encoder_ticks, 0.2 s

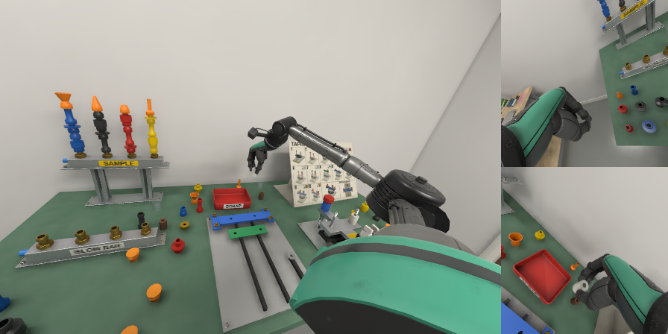R joints 78 93 -55 92 79 -69 20, 496 -571 158, 0 -1 -100, 94 -35 0, 14, tips 15 33 124, 23 61 125, 6 62 125, -10 43 56, -22 42 51. L joints 125 65 -93 112 84 -75 39, 525 223 214, -1 1 -100, -99 17 1, 0, tips 12 -38 123, 19 -47 124, 6 -44 68, -10 -41 60, -22 -40 55. Torso joints 202. Base. Head -50 17. Camera 141 -72 431, 55 -73 -40, -75 -64 13
2940,3106,1428,3093,2942,1263,2279,14,15,33,124,23,61,125,6,62,125,-10,43,56,-22,42,51,3471,2789,985,3325,3005,1192,2496,0,12,-38,123,19,-47,124,6,-44,68,-10,-41,60,-22,-40,55,202,0,0,2048,1480,2242

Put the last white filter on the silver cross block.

3005,3213,1363,3143,3086,1282,2114,0,16,42,121,23,55,123,6,57,123,-10,43,56,-21,41,52,3471,2789,984,3325,3005,1192,2497,0,13,-41,122,19,-50,124,6,-44,67,-10,-41,60,-21,-40,55,202,0,0,2048,1481,2243
